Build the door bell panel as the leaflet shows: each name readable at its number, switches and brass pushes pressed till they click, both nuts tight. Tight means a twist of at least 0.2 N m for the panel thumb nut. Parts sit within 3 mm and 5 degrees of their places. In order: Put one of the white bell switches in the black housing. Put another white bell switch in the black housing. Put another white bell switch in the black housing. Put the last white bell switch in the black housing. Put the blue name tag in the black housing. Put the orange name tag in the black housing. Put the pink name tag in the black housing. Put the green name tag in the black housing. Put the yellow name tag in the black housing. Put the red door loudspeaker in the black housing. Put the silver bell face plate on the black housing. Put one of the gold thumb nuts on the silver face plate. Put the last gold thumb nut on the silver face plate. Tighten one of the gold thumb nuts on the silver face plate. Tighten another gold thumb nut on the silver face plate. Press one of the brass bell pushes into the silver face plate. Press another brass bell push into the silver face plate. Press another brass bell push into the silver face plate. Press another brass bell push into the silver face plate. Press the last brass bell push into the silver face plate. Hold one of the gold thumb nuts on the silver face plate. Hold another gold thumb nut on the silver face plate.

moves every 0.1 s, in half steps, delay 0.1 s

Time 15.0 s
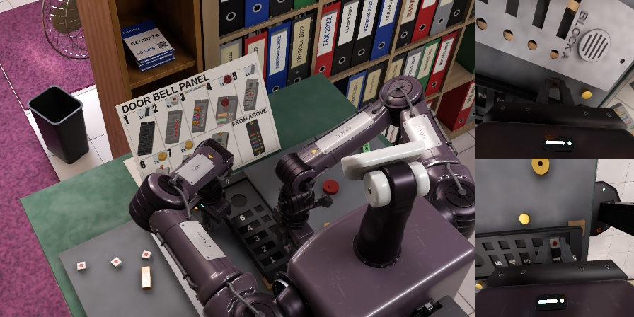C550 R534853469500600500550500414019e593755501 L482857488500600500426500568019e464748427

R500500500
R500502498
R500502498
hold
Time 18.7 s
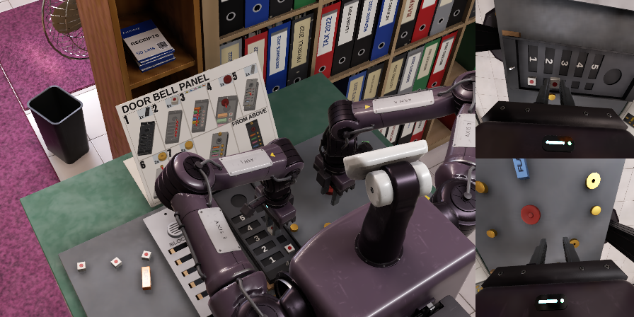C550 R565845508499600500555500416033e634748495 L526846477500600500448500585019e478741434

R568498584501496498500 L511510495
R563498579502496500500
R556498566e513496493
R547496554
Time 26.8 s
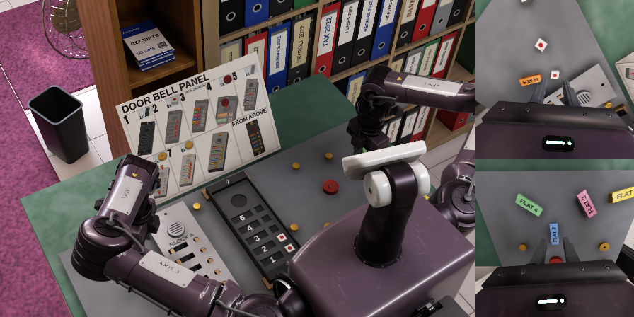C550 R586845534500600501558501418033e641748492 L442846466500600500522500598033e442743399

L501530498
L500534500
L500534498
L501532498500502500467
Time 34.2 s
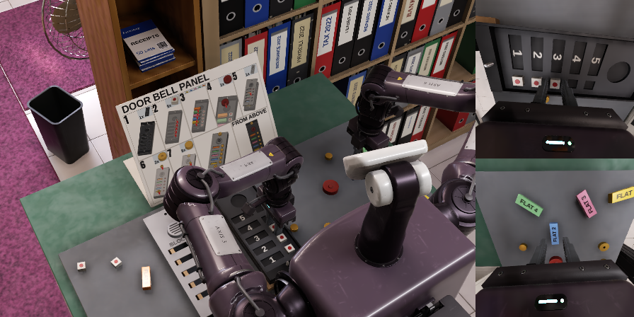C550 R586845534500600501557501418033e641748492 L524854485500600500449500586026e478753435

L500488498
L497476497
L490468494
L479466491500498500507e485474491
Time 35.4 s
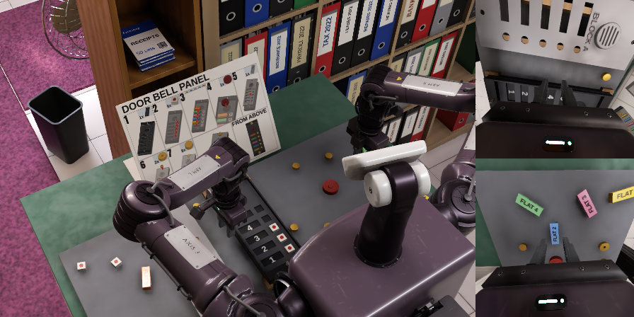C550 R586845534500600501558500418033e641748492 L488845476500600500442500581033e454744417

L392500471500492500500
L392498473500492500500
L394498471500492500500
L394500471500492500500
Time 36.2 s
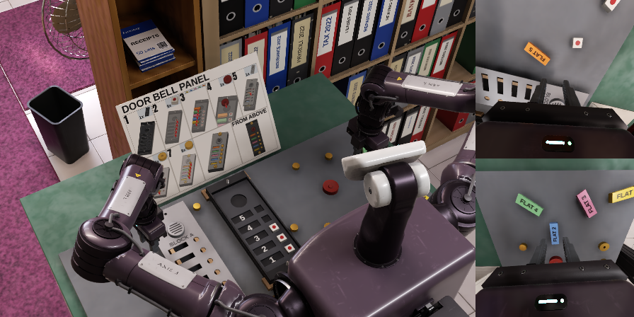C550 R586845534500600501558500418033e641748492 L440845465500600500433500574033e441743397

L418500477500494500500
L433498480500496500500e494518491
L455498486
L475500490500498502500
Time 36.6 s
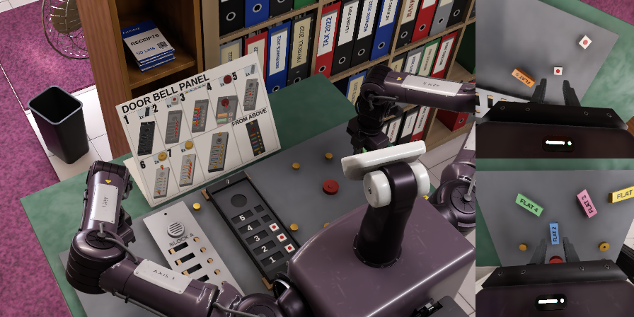C550 R586845534500600501558501418033e641748492 L425845461500600500431500572033e439746394

L490498494
L497498497
L500498500500500500500
hold
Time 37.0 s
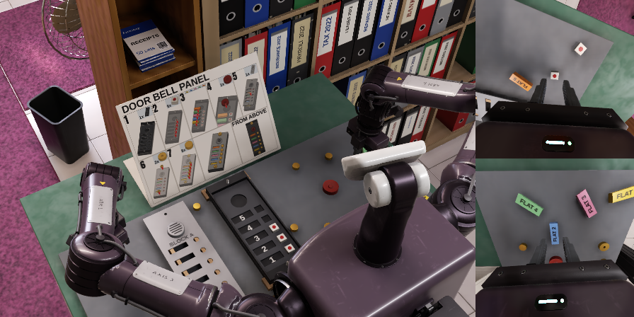C550 R586845534500600501558501418033e641748492 L423845461500600500430500572033e439746394

L501500498
hold
hold
L501510498
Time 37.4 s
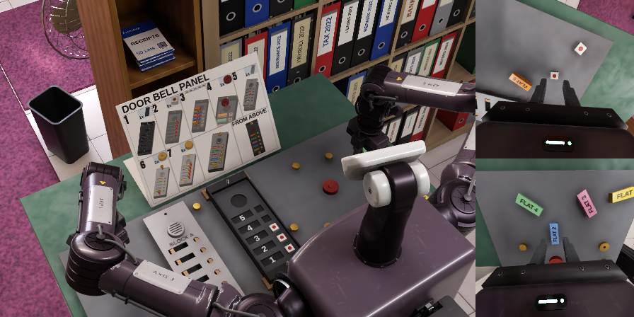C550 R586845534500600501558500418033e641748492 L423846461500600500430500572033e439746394

L501522498500498500500
L503530497
L503532497500498500500
L501534498
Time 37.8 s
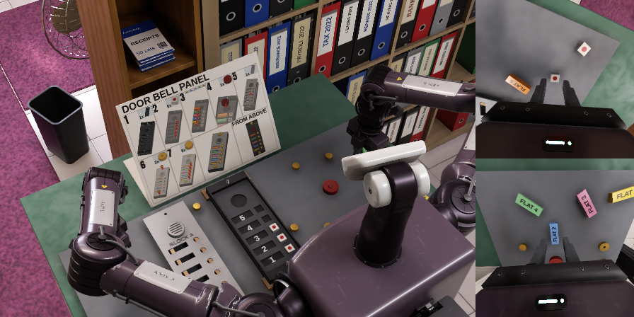C550 R586845534500600501558500418033e641748492 L424852461500600500429500571033e440749395

L501532498500500500467
L501520498
L500510498
hold
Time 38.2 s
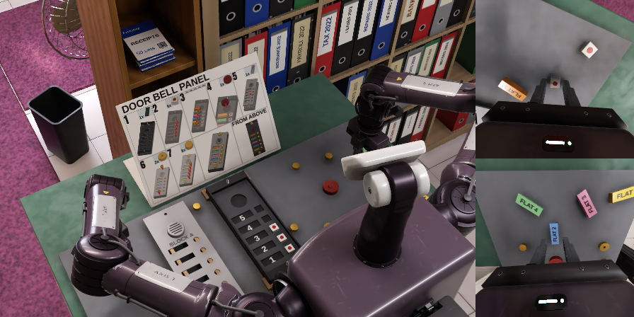C550 R586845534500600501558500418033e641748492 L424857461500600500429500571025e440752397

L501500496
hold
hold
hold
L501480498
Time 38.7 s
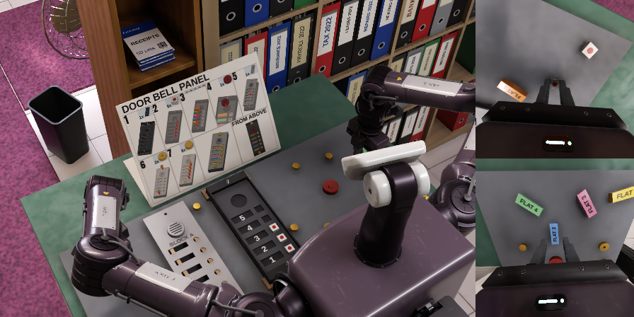C550 R586845534500600501558501418033e641748492 L424857461500600500429500571019e440752396

L503460497
L511448501
L523448502
L542458512500504500500
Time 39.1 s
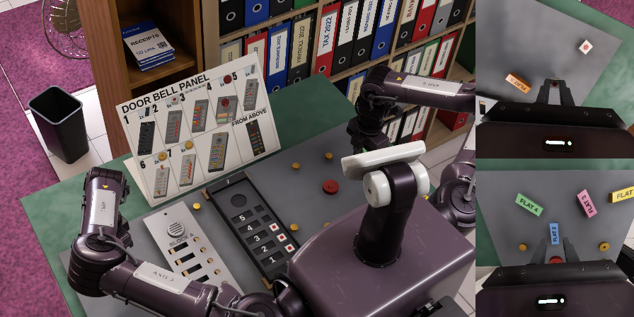C550 R586845534500600501558500418033e641748492 L426847462500600500429500571019e439747394

L563474519500506500500e512482522
L585488526500506500500
L600494530500508500500
L609498532500508498500
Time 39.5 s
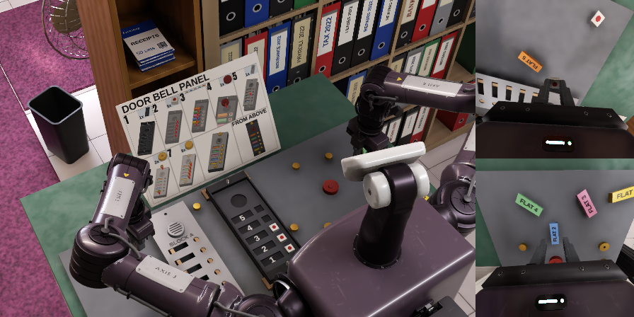C550 R586845534500600501558500418033e641749492 L444844468500600500433500574019e442745399

L614500535500508498500
L616500537500510500500e536500561
L616498537500510500500
L616498537502508500500
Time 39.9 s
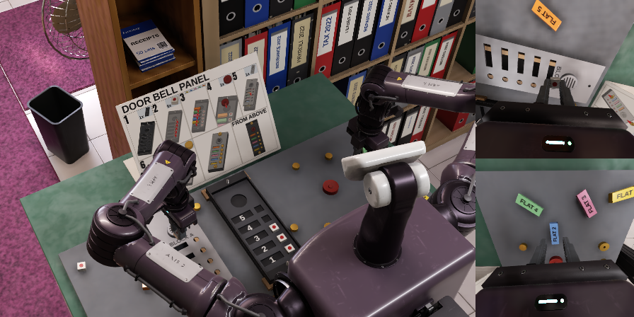C550 R586845534500600501558501418033e641748492 L470844476500600500439500579019e449745411

L614500535502508500500
L612498536500510500500
L614498535500510498500e570506565
L609500532502508500500
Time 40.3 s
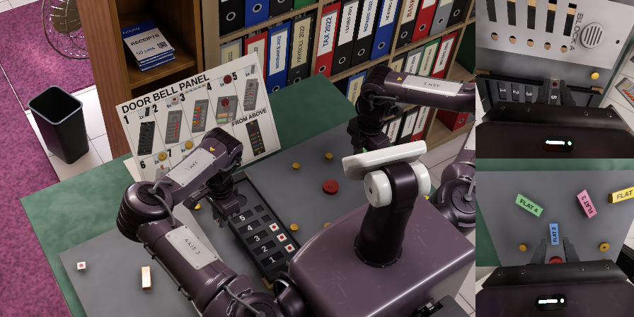C550 R586845534500600501558500418033e641748492 L496844485500600500444500583019e462747425

L600502530502508500500
L587510526500506500500
L571514521500506500500
L549516513
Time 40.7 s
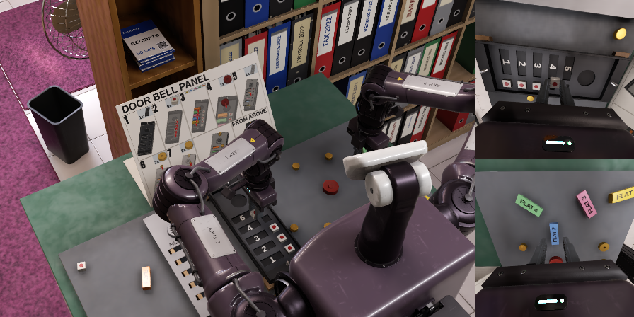C550 R586845534500600501558501418033e641748492 L516846492500600500449500586019e477750434

L528514505502502500500
L511510501
L501502498
hold
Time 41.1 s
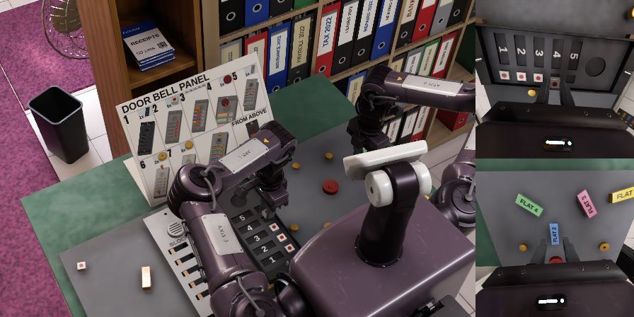C550 R586845534500600501558501418033e641748492 L520848493500600500449500586019e480752436

hold
hold
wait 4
L499510496
L499520496
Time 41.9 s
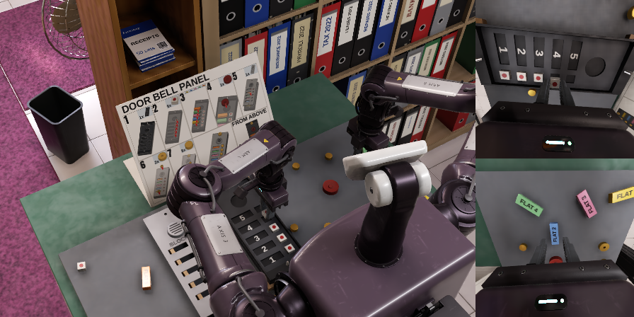C550 R586845534500600501558500418033e641748492 L520848493500600500449500586019e480753436

L500520498
L500516498
L500508498
L500502500
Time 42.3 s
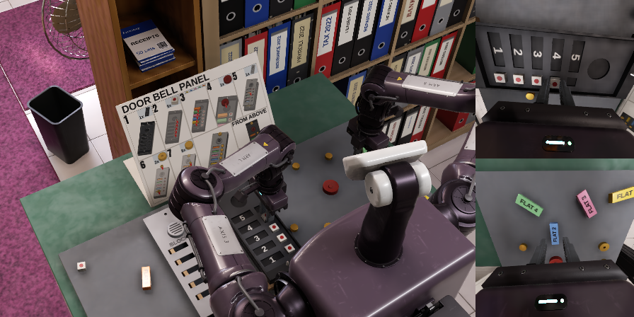C550 R586845534500600501558501418033e641748492 L520853493500600500450500586019e480755436

L498502499
L495502497
L494502493
L498502492
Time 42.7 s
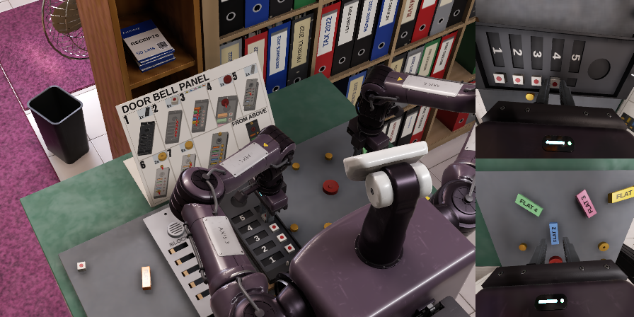C550 R586845534500600501558501418033e641748492 L519853493500600500450500586019e480755436

L502502493
L505500497
L502498500
L500498502
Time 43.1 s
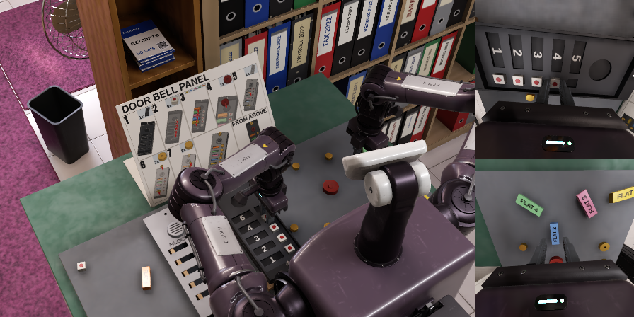C550 R586845534500600501558500418033e641748492 L520853493500600500449500586019e481755436

L500500500
L499502496
L499502496
hold
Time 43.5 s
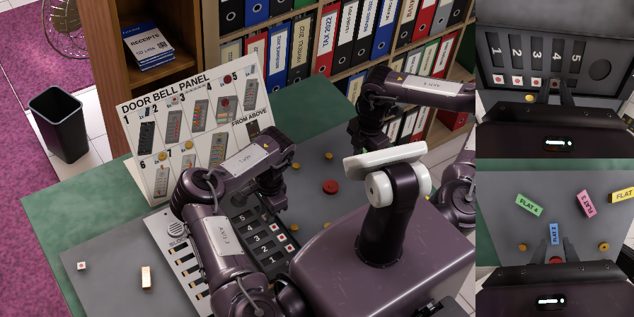C550 R586845534500600501558501418033e641748492 L519853493500600500449500586019e481755436

hold
L499510496
L500516498e512506505
L500520498
L500522498
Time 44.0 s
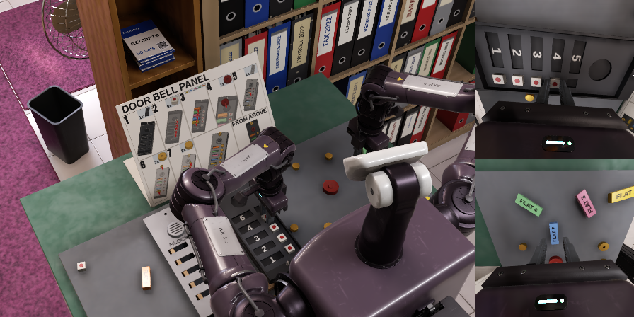C550 R586845534500600501558501418033e641748492 L519854493500600500449500586019e481755437

hold
hold
hold
L500520498500500500510
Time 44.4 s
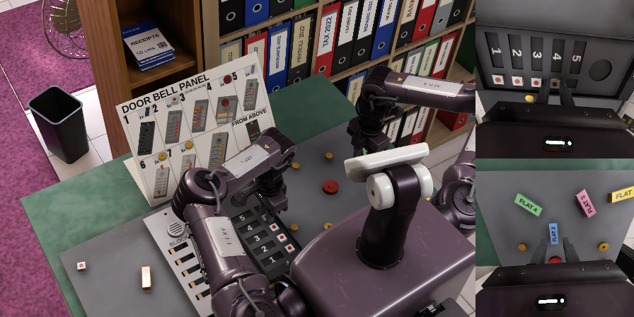C550 R586845534500600501558501418033e640748492 L519854493500600500449500586019e482755437

L500512498500500500507
L500502498
L500500498
hold
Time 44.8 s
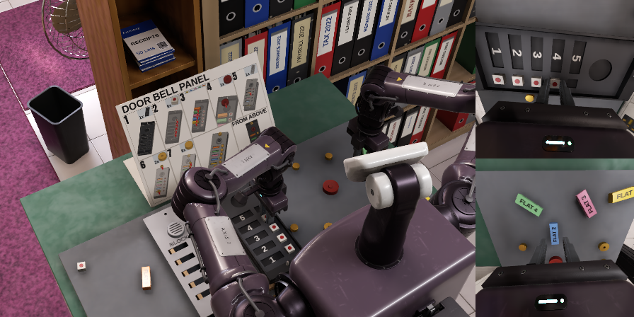C550 R586845534500600500558500418033e641749492 L519854493500600500449500586026e481755437

hold
hold
hold
L499496496
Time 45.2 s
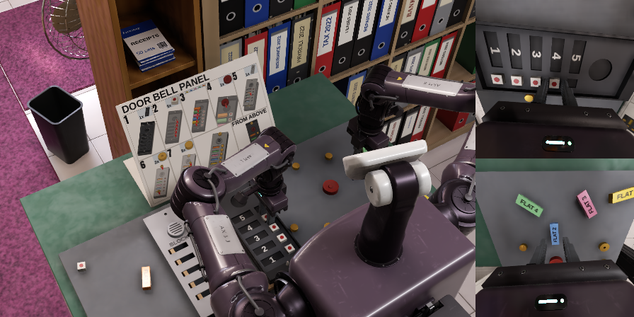C550 R586845534500600501557501418033e641748492 L520854493500600500449500586026e481755436

L499486496
L497476497
L490468494
L479466489500502500507
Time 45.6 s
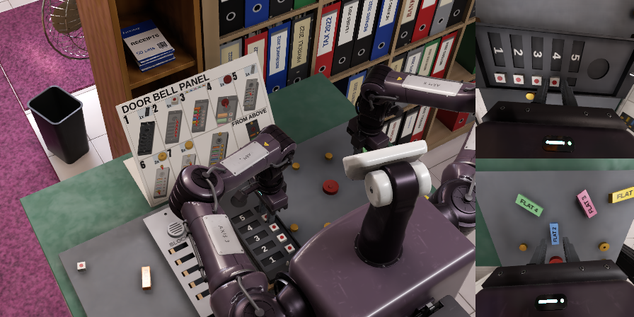C550 R586845534500600501558500418033e641748492 L519850493500600500449500586026e479752436

L457472484
L437482479500502498500
L419492473500504498500
L403498469500506500500e443486463
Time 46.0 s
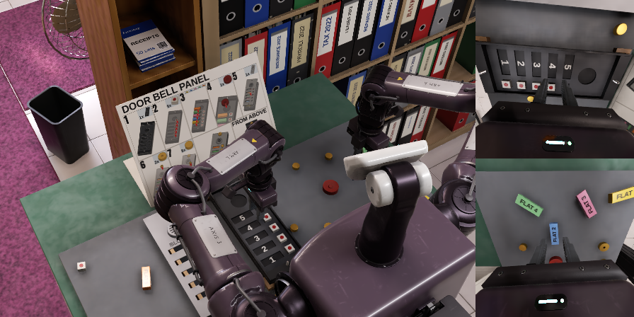C550 R586845534500600501558501418033e641748492 L506845489500600500451500587033e469749430

L394500465500506500500e444482456
L392500463500506500500
L390498464500506500500
L390498464500506500500
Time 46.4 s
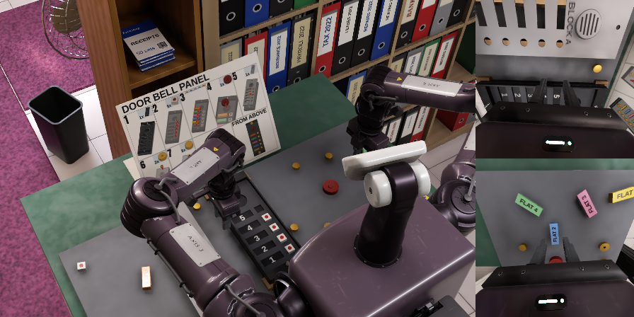C550 R586845534500600501558501418033e641749492 L485845483500600500455500589033e455746418

L387500462500506500500
L388498464500506500500
L388498464500506502500e474490461
L390500464500506502500e479490466
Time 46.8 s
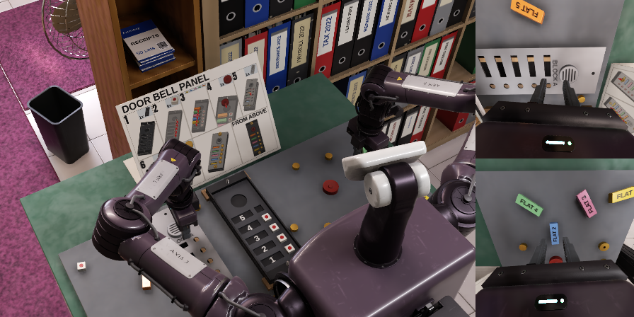C550 R586845534500600501558501418033e641748492 L460845475501600500460500591033e446744407

L390500464500506500500
L388500464500506500500
L388498464500508500500e486516477
L390498464500506500500
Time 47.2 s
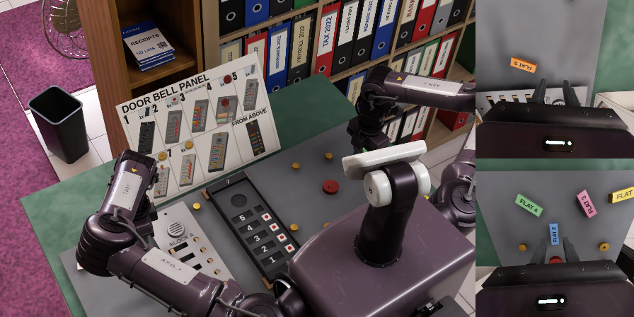C550 R586845534500600501558500418033e641748492 L435845468500600500464500593033e442745399

L394498465500506502500
L401498467500506502500e499520502
L417500471500504500500e500524508
L432500476500504500500
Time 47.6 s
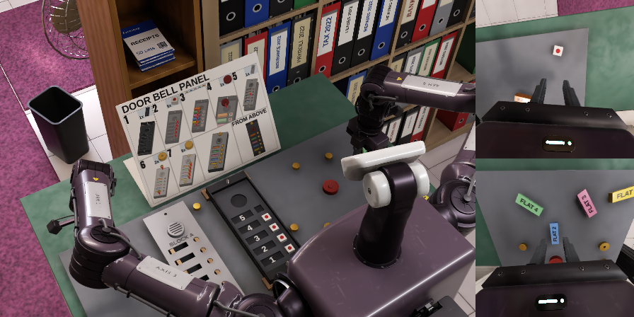C550 R586845534500600501558501418033e641748492 L409845460501600500469500595033e441748397

L453498485
L475498490
R501498498 L490498494
L499498496500500502500
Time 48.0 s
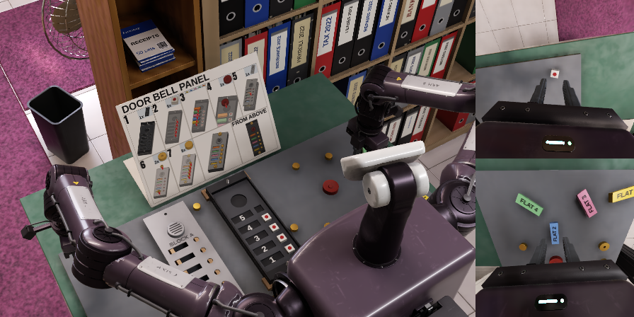C550 R586845534500600501558500418033e641748492 L402845458501600500470500595033e441749399

hold
hold
L501510496500506500500
L501524496500512500500
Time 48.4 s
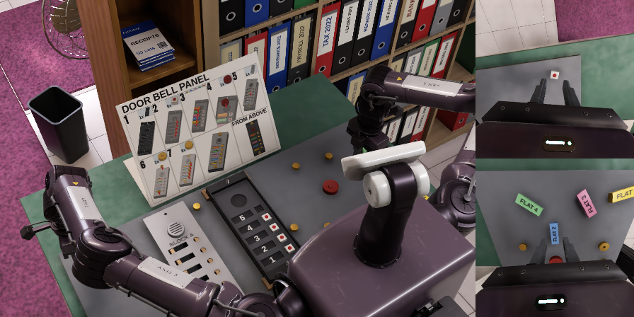C550 R586845534500600501558501418033e641748492 L402845458500600500471500596033e441750399

L501532498500512500500e506532517
L501532498500512500500
L503534497
L503532497500502500467
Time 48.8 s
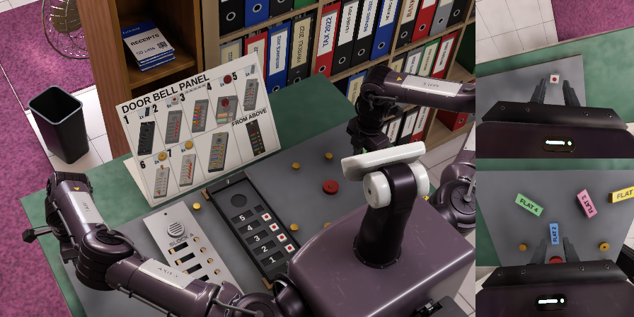C550 R586845534500600501558501418033e641749492 L402854458500600500480500598033e442755401

L501522498
L501510496
hold
hold
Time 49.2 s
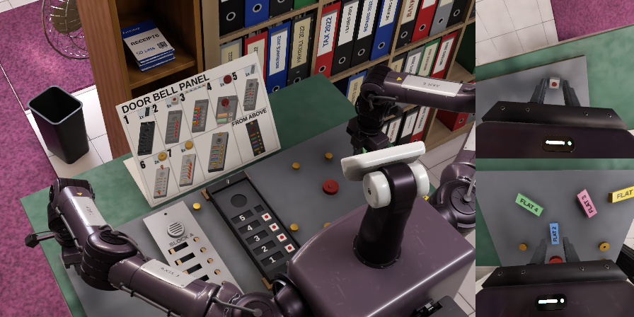C550 R586845534500600501558501418033e641749492 L402857458500600500480500598023e442757402

hold
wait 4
L503498497
hold
hold
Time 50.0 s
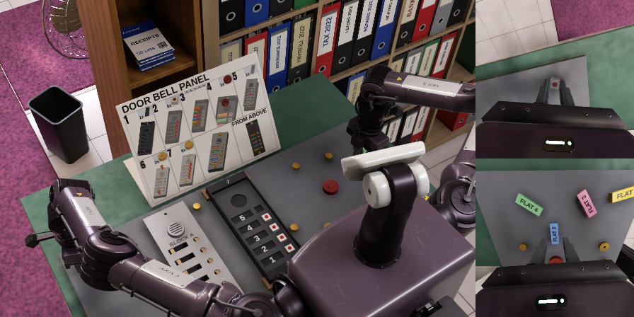C550 R586845534500600501558500418033e641749492 L402857459500600500480500598019e442757402

L503498495
hold
R501500498 L501496496
R500510498 L501480498
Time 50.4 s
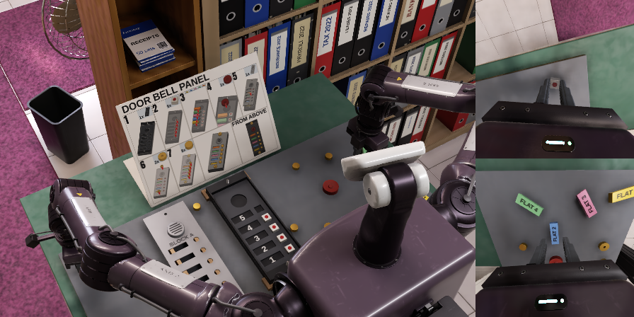C550 R586845534500600501558501418033e641749492 L402856458500600500480500598019e442757401

R500522498 L503462497
R500530498 L512450499
R499534496 L524450504500498500500
R500534498 L542460512500496500500
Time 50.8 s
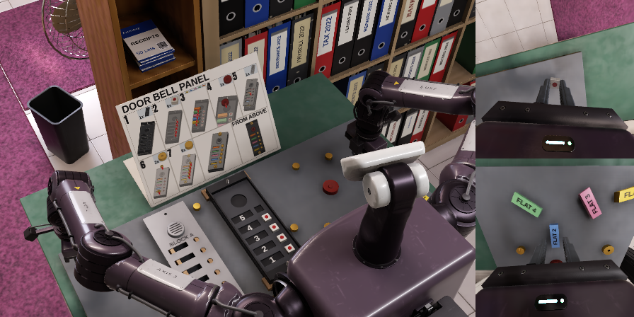C550 R585852534500600501558500418033e639751493 L405847459500600500479500598019e441751398

R501532498500500500467 L560474518500494500500
R501520498 L579486528500494500500
R501508498 L593494532500494500500
R500502498 L603498534500492500500
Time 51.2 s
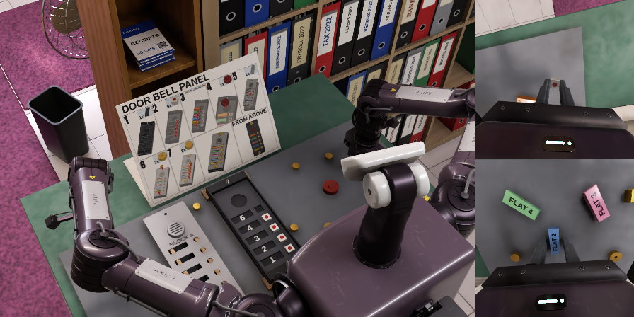C550 R586857534500600500558500418019e638752494 L421844466499600500475500597019e441749397

L608500537500490498500e517500535
L607500539500490498500
L607498539500492500500
R501500498 L608500537500492500500
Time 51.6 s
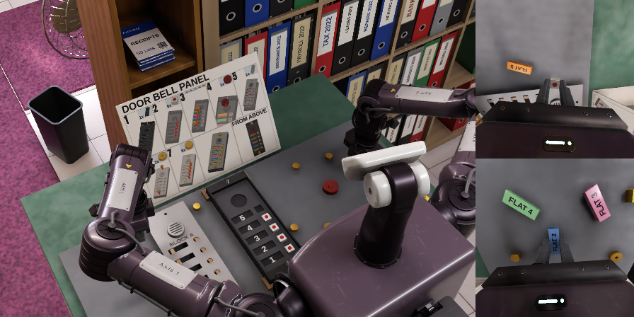C550 R586857534500600500558500418019e638752494 L445844474500600500468500595019e444749404

L606498537501492498500e534504551
L606498537500492498500e541488556
L607498539500492500500e548494560
L607498539500490500500e552504559
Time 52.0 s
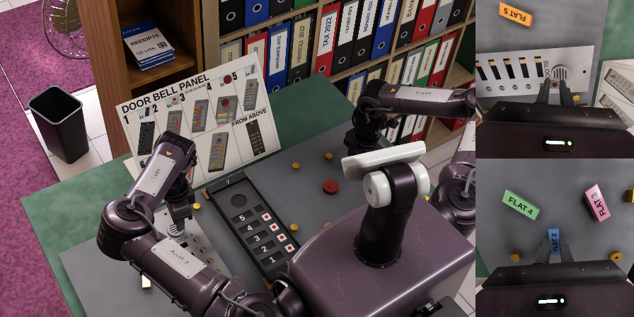C550 R586857534500600501558500418019e638752494 L469844483500600500462500592019e452748416

L606498537500490500500e561500561
L606498537502492500500e564496556
L604500538502492500500e569506555
L600500537500492500500e573514552
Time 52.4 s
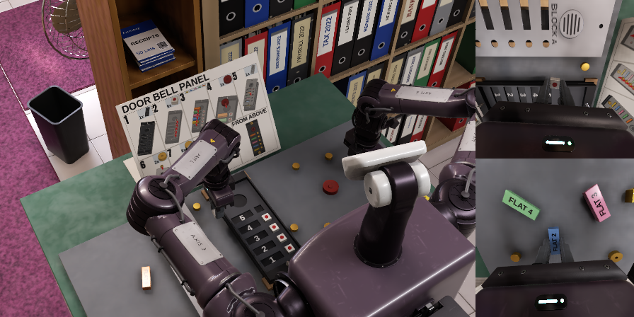C550 R586857534500600501558500418019e638752494 L496844494500600500454500589019e466748428

L595502534500492500500e576516547
L583510527502494500500e569520536
L567514522502494500500e559522529
Re491498504 L545516514e548518519
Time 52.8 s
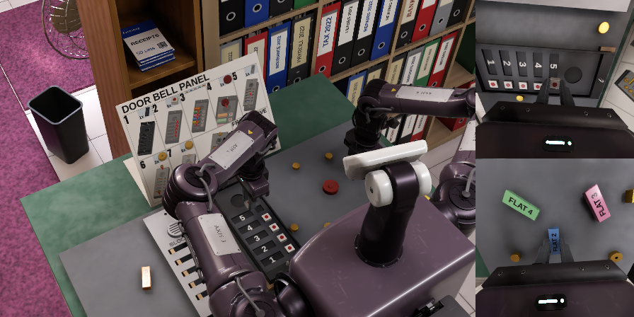C550 R586857534500600501558500418019e638752494 L512846499500600500450500587019e481752436

L524516506500498500500
L509508502
hold
L500498498
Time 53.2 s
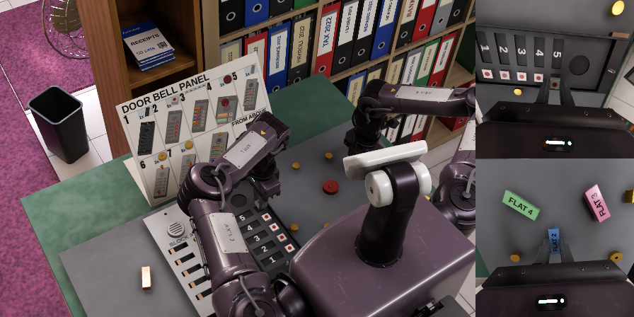C550 R586857534500600501558500418019e638752494 L515848501500600500450500586019e484753438

hold
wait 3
L497498497
hold
L497498497
